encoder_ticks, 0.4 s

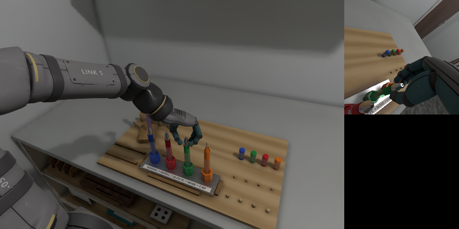R joints 65 -21 70 127 -20 49 82, 398 -22 955, 0 0 -100, 43 -90 0, 15, tips 12 25 104, 20 53 105, 6 52 105. Torso joints 493. Base. Camera 23 -215 1354, 69 42 -59, 46 -89 -9
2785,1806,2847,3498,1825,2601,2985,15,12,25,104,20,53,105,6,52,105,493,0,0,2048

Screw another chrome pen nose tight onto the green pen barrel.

2786,1806,2848,3498,1826,2602,2986,0,12,30,104,20,46,105,6,45,105,493,0,0,2048
